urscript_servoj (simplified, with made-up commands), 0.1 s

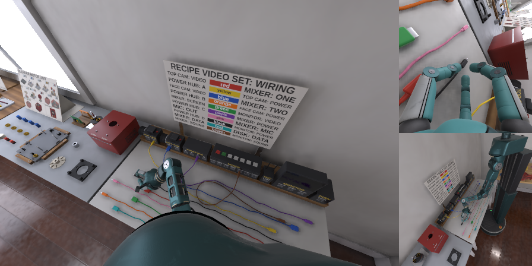R joints 1 12 81 48 -98 -3, 517 172 38, 56 65 -51, 82 -38 42, 20, tips 0 -19 152, 16 9 152, -16 9 153. Torso joints 753. Base. Head -18 50. Camera 103 -24 794, 62 -20 -76, -30 -95 0
servoj([0.0124, 0.2031, 1.4105, 0.8435, -1.7071, -0.0571])
rq_move(220)
set_thumb([0.000, -0.019, 0.152])
set_index([0.016, 0.009, 0.152])
set_middle([-0.016, 0.009, 0.153])
set_torso([0.753])
set_base([0.000, 0.000, 0.0000])
set_head([-0.3085, 0.8693])

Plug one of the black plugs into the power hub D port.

servoj([-0.0312, 0.2569, 1.3087, 0.8421, -1.6486, -0.0705])
set_thumb([0.000, -0.018, 0.152])
set_index([0.015, 0.009, 0.153])
set_middle([-0.015, 0.009, 0.152])
